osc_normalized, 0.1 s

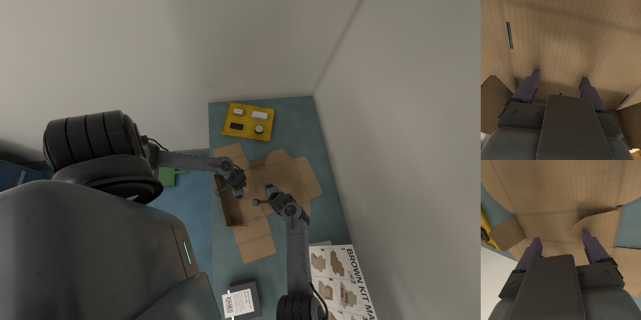R 380 168 854, 5 40 -91, -11 -91 -41, 81. L 251 254 815, 0 0 -100, -13 -99 0, 80. Base. Head 66 69. Camera 183 52 1779, 15 33 -93, 91 -41 0

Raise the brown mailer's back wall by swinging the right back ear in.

[0.000, -0.019, 0.032, -0.022, 0.002, 0.001, -0.71, 0.000, 0.000, 0.000, 0.000, 0.000, 0.000, -0.71, 0.000, 0.000, 0.000, 0.000, 0.000]
